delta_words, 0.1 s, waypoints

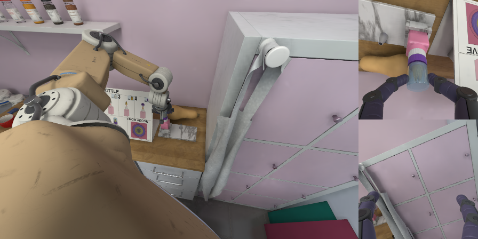R 465 217 -124, 17 7 98, 90 40 -18, 126, tips 0 -74 146, 0 74 147. L -88 496 520, -4 85 53, -100 -1 -7, 28, tips 0 22 145, 0 -23 146. Base. Head 49 47. Camera 668, 0 73 69, 100 0 0

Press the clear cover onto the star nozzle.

R right 0 tipaway 0 L down 5 near 1 tipaway 0 close 14t500478491i500533486 B500500500 E499500
